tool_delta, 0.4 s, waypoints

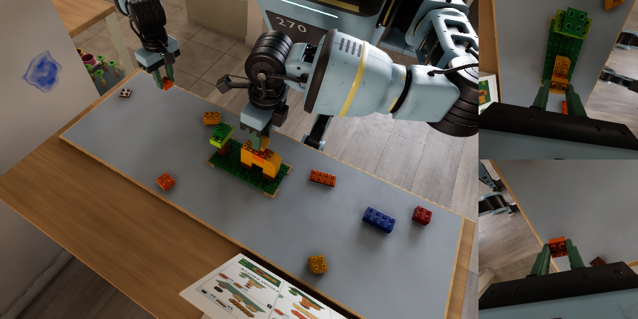R -216 595 694, 0 100 1, -68 1 -74, 30. L 53 518 415, 0 100 0, 52 0 85, 30. Base. Camera 660, 1 82 57, 100 -1 0

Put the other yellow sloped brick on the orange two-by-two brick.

R500500500500500500470 L500500505500500500470 B500500500
